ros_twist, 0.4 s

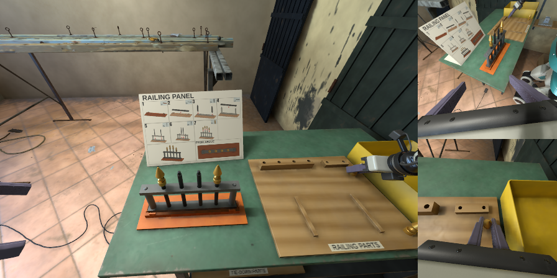R 571 -579 32, 57 -8 -82, -13 -99 0, 21. L 303 351 231, 42 -56 -71, -80 -61 0, 128. Base. Camera 156 -1 526, 78 -1 -63, -1 -100 0

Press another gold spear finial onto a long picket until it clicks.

right_twist: {linear: {x: -0.012, y: 0.056, z: 0.096}, angular: {x: 0.00, y: 0.01, z: 0.08}}
right_gripper: {position: 0.000}
left_twist: {linear: {x: 0.000, y: 0.000, z: 0.000}, angular: {x: 0.00, y: 0.00, z: 0.00}}
left_gripper: {position: 0.128}
cmd_vel: {linear: {x: 0.000, y: 0.000}, angular: {z: 0.000}}
